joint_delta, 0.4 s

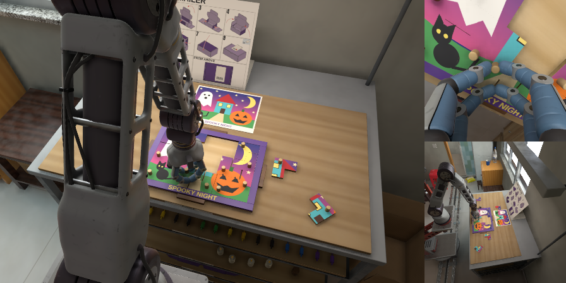R joints -1 26 138 2 15 55, 609 7 921, 1 1 -100, 56 -83 0, 7, tips 18 -11 146, 18 12 146, -18 6 144, -18 -6 144. Torso joints 480. Base. Camera 156 -192 1677, 60 17 -78, 26 -97 -1

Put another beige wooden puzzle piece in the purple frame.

R500500500500500500506t500495500i500505501m500504500r500496500
